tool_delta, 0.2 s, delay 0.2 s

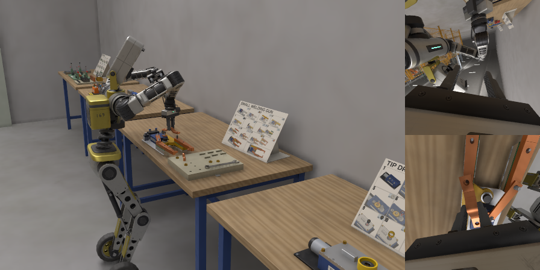R -196 692 2332, 1 100 -1, -62 0 -78, 24. L -293 421 2529, 20 6 -98, 89 -43 16, 56. Base. Camera 1664, 0 30 95, 100 0 0

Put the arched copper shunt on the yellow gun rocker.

R498500520500500501477 L500500500 B500500500
